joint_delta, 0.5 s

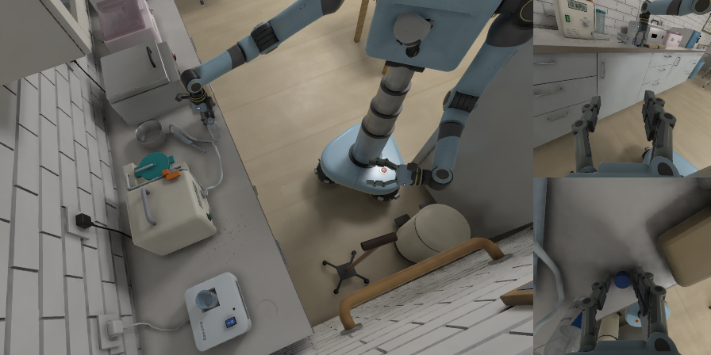R joints 33 51 42 42 -86 -140, 416 -710 812, 1 -1 -100, -97 -25 -1, 38. L joints 7 -2 81 78 -81 94, 433 3 815, 13 -97 -18, -98 -15 12, 68. Torso joints 448. Camera 983 -83 1762, -37 -26 -89, -39 92 -10

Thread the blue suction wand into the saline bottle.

R496521547516457557502
